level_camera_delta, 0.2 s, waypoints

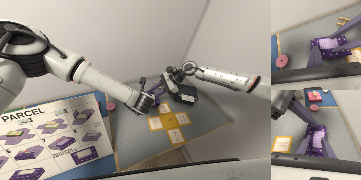R 86 444 351, -67 74 -4, -6 0 100, 44. L 13 446 330, -5 77 64, 100 1 6, 0. Base. Camera 1363, 0 75 67, 100 0 0

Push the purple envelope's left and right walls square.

R544500503502499470501 L472501511490500503500
